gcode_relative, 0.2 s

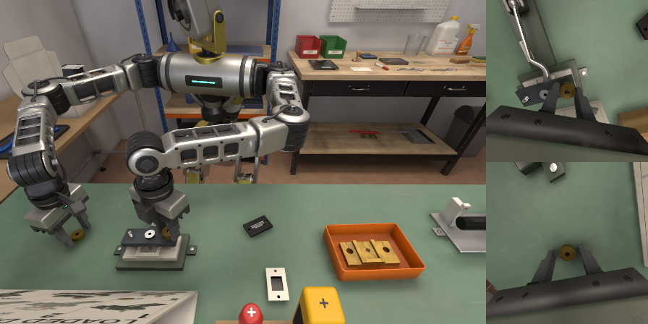R 528 -215 879, 0 0 -100, 100 -2 0, 46. L 517 35 941, 0 0 -100, 32 95 0, 29. Base. Camera 811 259 1384, -78 -15 -60, -19 98 0

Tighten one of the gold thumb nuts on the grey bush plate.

T2 G91 G1 X0.0 Y0.0 Z0.0 A0.0 B0.0 C-0.3 S0.0
